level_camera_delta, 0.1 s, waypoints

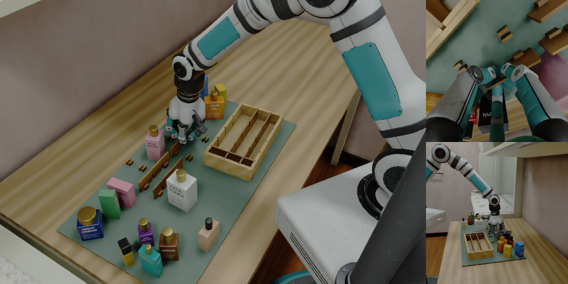R -73 740 809, -9 99 5, -87 -10 49, 13, tips 0 -10 148, 12 -4 148, 9 14 147, -10 14 147, -11 -3 148. Base. Camera 1545, 1 69 73, 100 -1 0

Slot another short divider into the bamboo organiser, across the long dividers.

R500492500500500500487t500506499i492503501m500499499r500499500l508502500
